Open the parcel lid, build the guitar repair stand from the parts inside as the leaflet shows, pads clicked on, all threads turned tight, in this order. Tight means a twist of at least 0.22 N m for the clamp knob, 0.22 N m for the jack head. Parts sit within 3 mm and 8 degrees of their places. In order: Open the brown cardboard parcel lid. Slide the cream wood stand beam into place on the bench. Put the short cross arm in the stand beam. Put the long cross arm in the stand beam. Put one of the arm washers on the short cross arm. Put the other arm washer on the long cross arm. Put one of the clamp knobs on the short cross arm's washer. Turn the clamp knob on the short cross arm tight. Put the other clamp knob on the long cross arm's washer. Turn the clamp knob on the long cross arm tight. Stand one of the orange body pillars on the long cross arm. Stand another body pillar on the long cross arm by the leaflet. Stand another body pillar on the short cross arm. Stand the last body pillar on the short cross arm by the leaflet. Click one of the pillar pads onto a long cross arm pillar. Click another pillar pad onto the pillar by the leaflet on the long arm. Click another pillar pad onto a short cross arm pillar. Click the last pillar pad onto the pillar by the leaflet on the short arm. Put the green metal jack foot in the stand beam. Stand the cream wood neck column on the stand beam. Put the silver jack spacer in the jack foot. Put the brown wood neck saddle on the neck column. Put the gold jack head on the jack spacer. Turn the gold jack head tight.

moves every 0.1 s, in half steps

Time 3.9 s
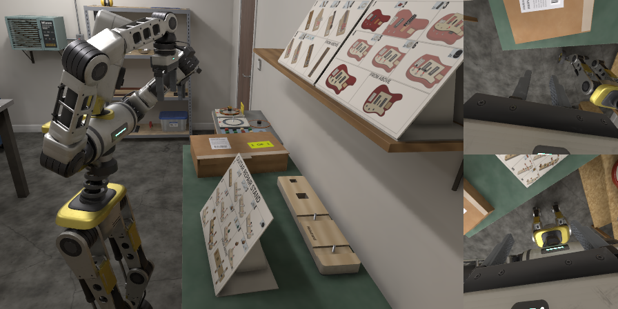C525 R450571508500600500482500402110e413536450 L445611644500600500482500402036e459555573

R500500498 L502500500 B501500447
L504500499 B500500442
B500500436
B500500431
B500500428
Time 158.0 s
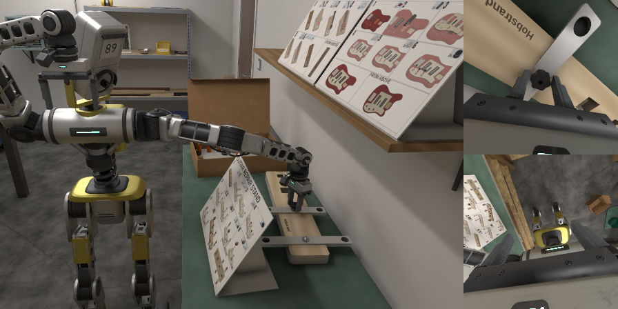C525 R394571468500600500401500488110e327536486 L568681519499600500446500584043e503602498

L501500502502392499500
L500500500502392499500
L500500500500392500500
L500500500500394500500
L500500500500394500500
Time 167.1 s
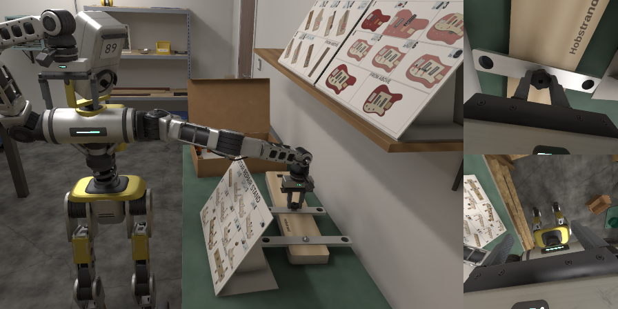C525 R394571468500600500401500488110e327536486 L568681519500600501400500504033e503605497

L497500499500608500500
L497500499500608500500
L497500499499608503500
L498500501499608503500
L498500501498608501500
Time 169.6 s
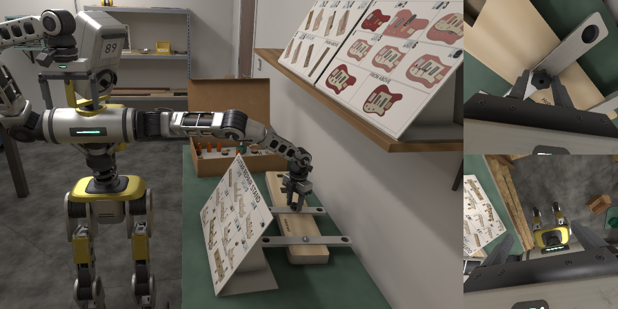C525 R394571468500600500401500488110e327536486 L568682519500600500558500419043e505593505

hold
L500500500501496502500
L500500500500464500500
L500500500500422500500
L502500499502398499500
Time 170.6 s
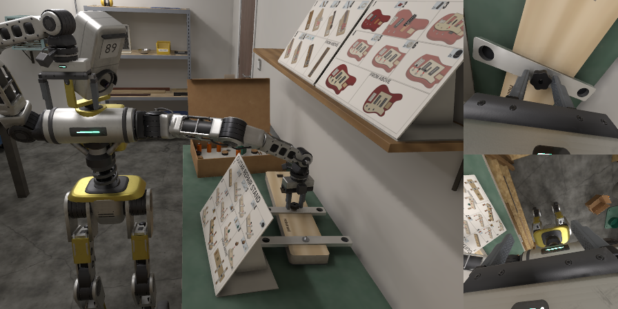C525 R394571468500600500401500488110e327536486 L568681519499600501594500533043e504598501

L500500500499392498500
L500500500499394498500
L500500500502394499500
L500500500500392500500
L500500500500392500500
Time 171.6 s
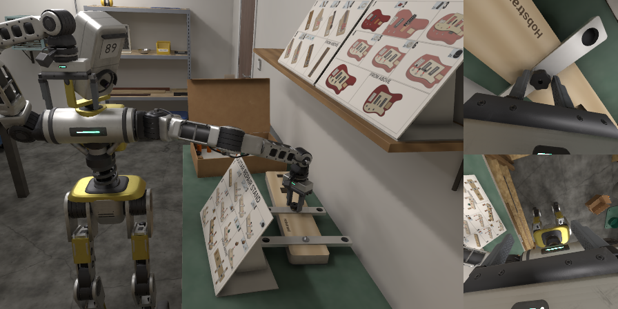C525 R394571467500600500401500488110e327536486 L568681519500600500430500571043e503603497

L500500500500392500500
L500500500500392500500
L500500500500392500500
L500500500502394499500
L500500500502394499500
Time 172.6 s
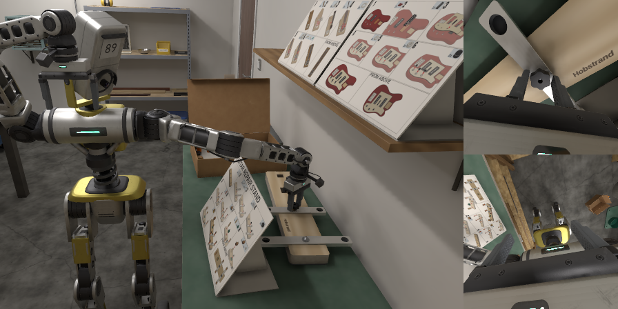C525 R394571468500600500401500488110e327536486 L568681519500600501426500433043e502606496

L501500502500500500460
L501500502500500500460
hold
L500500500500504500500
L500500500498538501500
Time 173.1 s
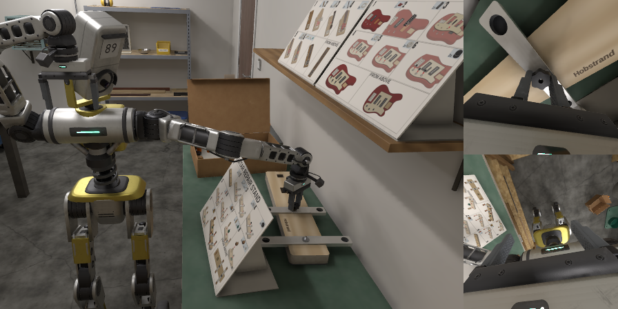C525 R394571468500600500401500488110e327536486 L568681519500600501423500436032e502606496

L499500498498580501500
L499500498498602501500
L499500498498606501500
L499500498499608503500
L499500498499608503500
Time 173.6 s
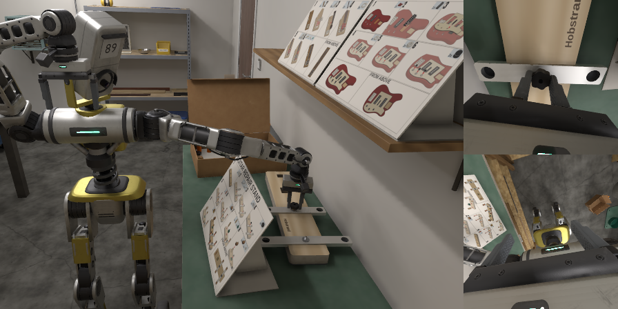C525 R394571468500600500401500488110e327536486 L568681519500600501403500525032e503605497

L499500498499608503500
L497500499499608503500
L497500499499608503500
L497500499499608503500
L497500499500608504500
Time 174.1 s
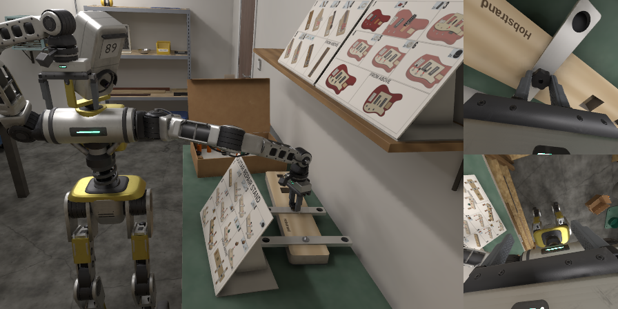C525 R394571468500600500401500488110e327536486 L568682519501600500469500595032e503602498

L497500499502608504500
L497500499501608502500
L497500499501608502500
L498500501501608502500
L498500501501608502500
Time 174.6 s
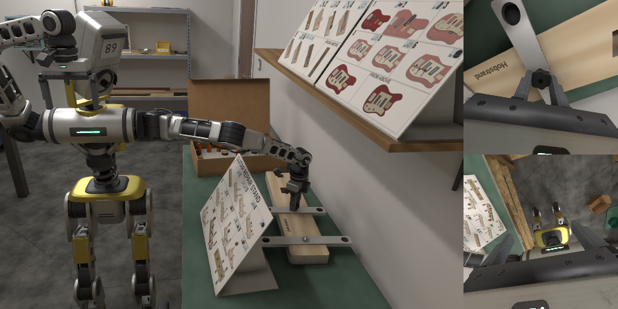C525 R394571468500600500401500488110e327536486 L568682519500600499564500577032e504600500

L498500501501608502500
L498500501503608501500
L498500501503608501500
L498500501501606502500
L498500501501606502500
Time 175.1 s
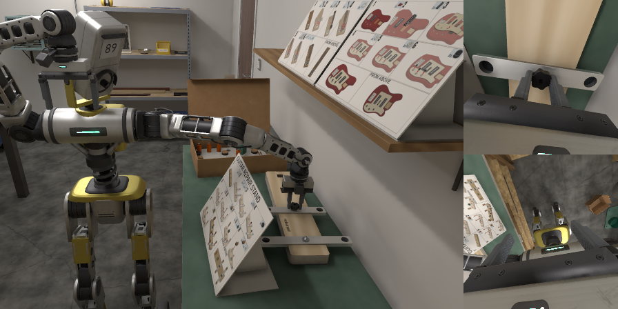C525 R394571468500600500401500488110e327536486 L568682519500600500599500488032e505597502

L498500501500608500500
L498500501500608500500
L498500501500604500500
L500500500500572500500
L500500500500530500500
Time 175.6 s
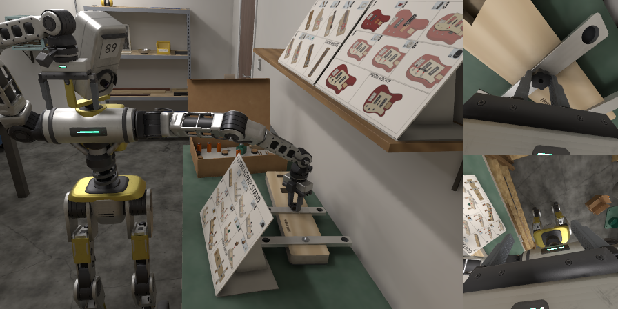C525 R394571468500600500401500488110e327536486 L568682519500600500558500419032e505593505

hold
hold
L500500500500500500511
hold
hold
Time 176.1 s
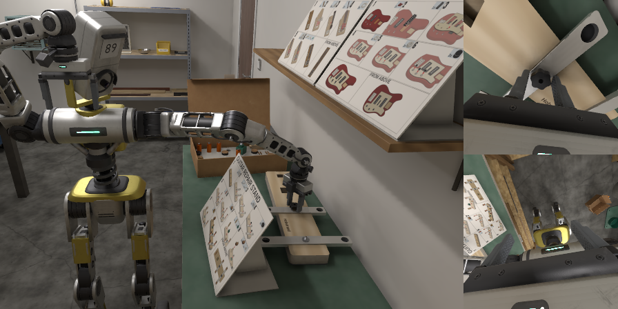C525 R394571468500600500401500488110e327536486 L568682519500600500558500418043e505593505

hold
L500500500500482500500
L500500500500442500500
L500500500500408500500
L500500500502394499500
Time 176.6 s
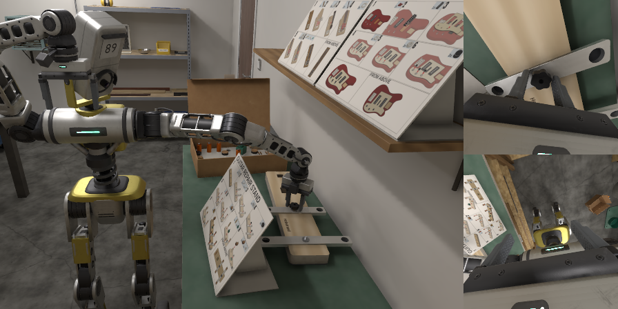C525 R394571468500600500401500488110e327536486 L568682519500600500589500455043e505595504

L500500500502392499500
L500500500500392500500
L501500502500392500500
L500500500500392500500
L500500500500404500500
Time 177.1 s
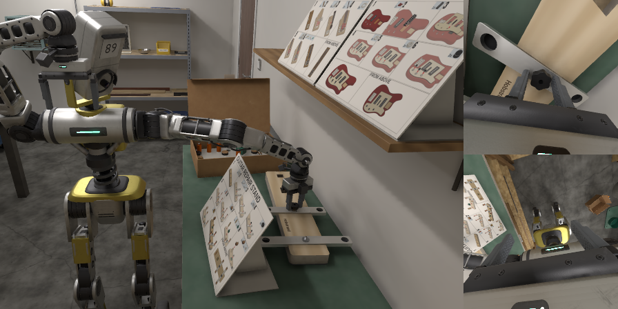C525 R394571468500600500401500488110e327536486 L568682519499600500586500551043e504598501

L500500500500432500500
L500500500502454499500
L500500500502464499500
L500500500500464500500
L500500500500464500500
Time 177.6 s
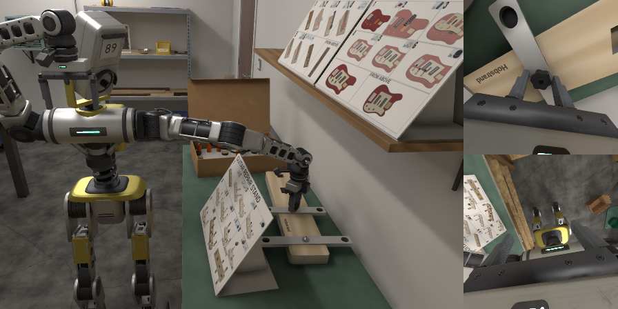C525 R394571468500600500401500488110e327536486 L568682519499600500557500582043e504600500

L500500500500454500500
L500500500500428500500
L500500500500404500500
L500500500502394499500
L500500500502392499500
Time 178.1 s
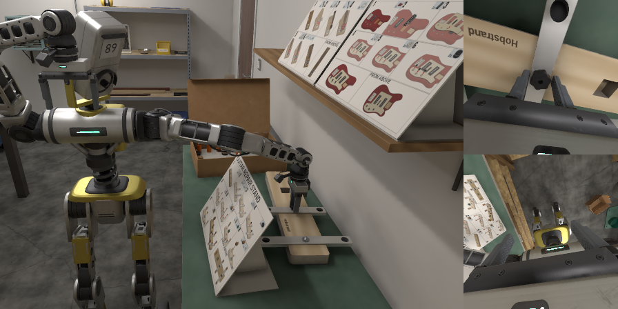C525 R394571468500600500401500488110e327536486 L568682519499600501483499598043e503602498

L500500500500392500500
L500502500500392500500
L500500500502392499500
L500500500502392499500
L500500500500392500500
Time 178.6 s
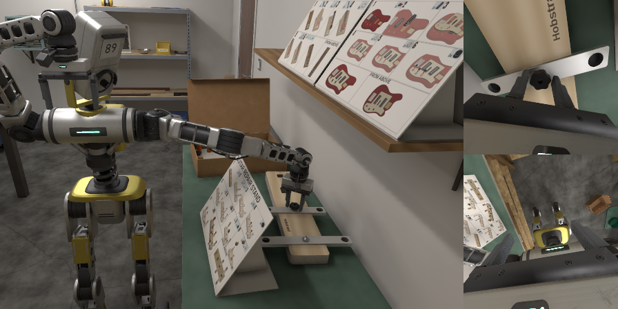C525 R394571467500600500401500488110e327536486 L568682519499600501407499538043e503604497

L500500500500392500500
L500500500502392499500
L500500500502404499500
L500500500500432500500
L500500500500454500500
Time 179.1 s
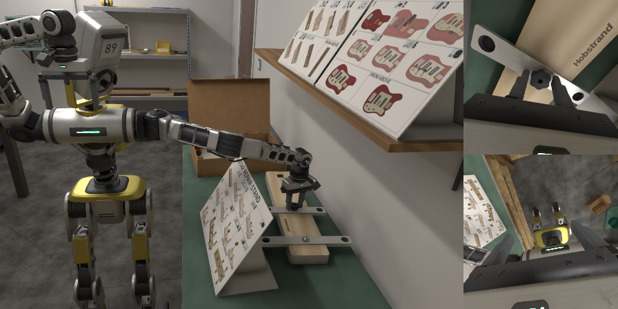C525 R394571468500600500401500488110e327536486 L568682519499600501409500458043e503606496

L500500500500462500500
L500500500500464500500
L500500500500466500500
L500500500500472500500
L500500500500484500500
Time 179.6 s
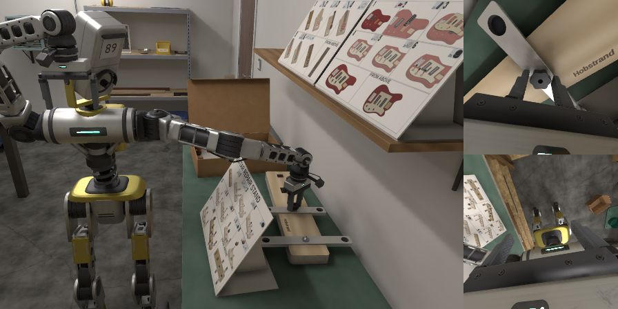C525 R394571468500600500401500488110e327536486 L568682519499600500426500433043e502607496

hold
hold
L500500500500502500460
L500500500500502500460
L500500500500500500490
L500500500500500500490
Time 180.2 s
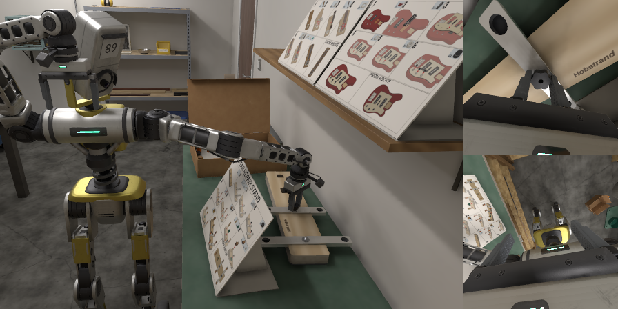C525 R394571468500600500401500488110e327536486 L568682519499600501426500433034e502607496

L500500500500516500490
L500500500500558500500
L500500500500592500500
L500500500498606501500
L499500498498608501500
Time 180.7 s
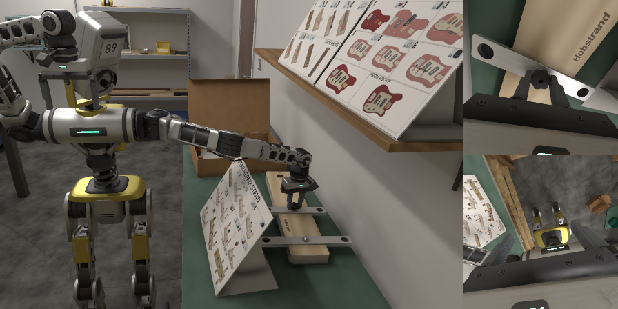C525 R394571468500600500401500488110e327536486 L568682519500600501401500484034e503606497

L499500498498608501500
L499500498498608501500
L497500499499608503500
L497500499499608503500
L497500499499608503500
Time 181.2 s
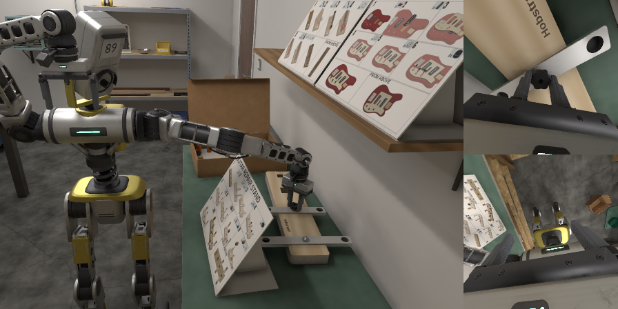C525 R394571468500600500401500488110e327536486 L568682519501600501434500575034e503603497

L497500499499608503500
L497500499499608503500
L497500499501608502500
L497500499501608502500
L498500501501606502500
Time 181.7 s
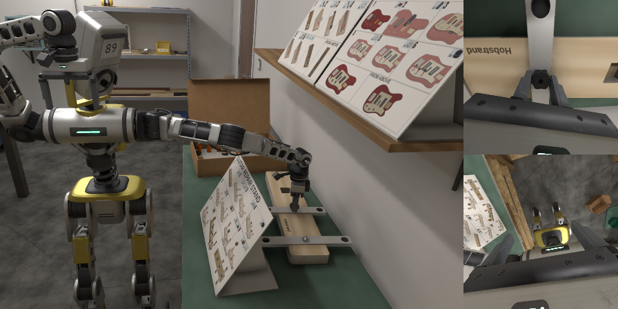C525 R394571468500600500401500488110e327536486 L568682519500600500528500596034e504601499

L498500501501608502500
L498500501501608502500
L498500501501608502500
L498500501501596502500
L498500501500570500500
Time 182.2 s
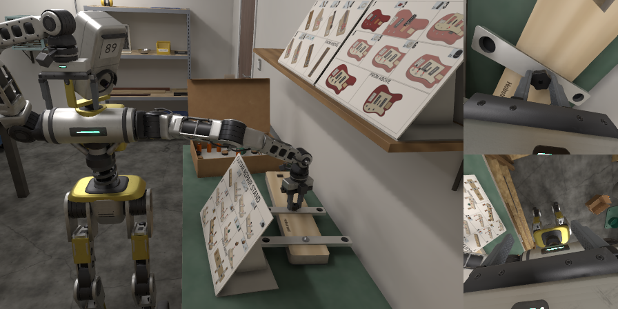C525 R394571468500600500401500488110e327536486 L568682519500600501595500531033e504598501

L499500498498548501490
L499500498498540501490
L500500500500490500490
hold
hold
